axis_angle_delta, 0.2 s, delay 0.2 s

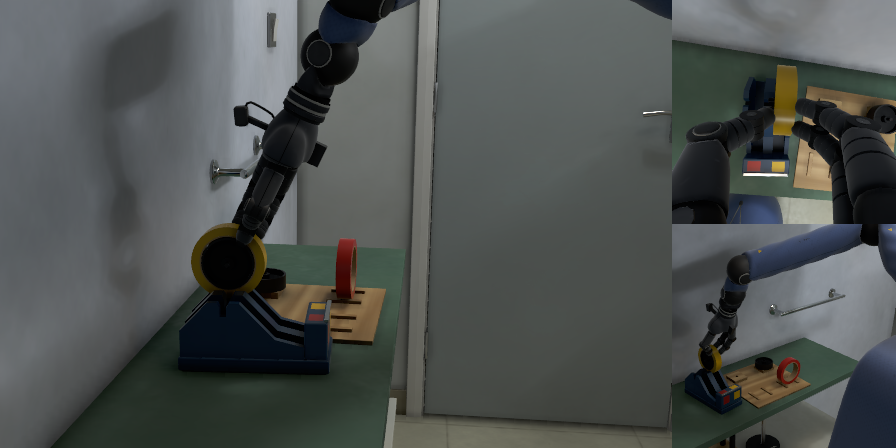R 887 83 969, 42 7 -90, 28 -96 6, 20, tips 0 -21 176, 15 21 177, -15 21 177. Base. Camera 411 1139 1236, 30 -93 -22, -95 -31 1

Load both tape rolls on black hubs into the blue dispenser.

position: 0.0 0.0 -0.3; rotation: 0.95 0.30 0.04 0.6; gripper: 0.5; thumb: 0.0 1.3 -0.5; index: 0.0 -0.9 -0.3; middle: 0.0 -1.1 -0.4
base: 0.0 0.0 0.0
